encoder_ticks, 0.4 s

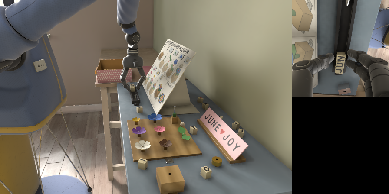R joints 123 -4 -110 114 -55 22 16, 512 226 840, -2 1 -100, -98 -22 2, 31, tips 0 -28 177, 15 27 178, -15 26 178. Torso joints 500. Camera 590 -907 1235, -1 93 -38, 100 1 0
3447,2008,796,3348,1419,2299,2233,31,0,-28,177,15,27,178,-15,26,178,500

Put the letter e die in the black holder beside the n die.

3477,2016,809,3353,1417,2317,2240,32,0,-28,177,15,27,178,-15,26,178,499
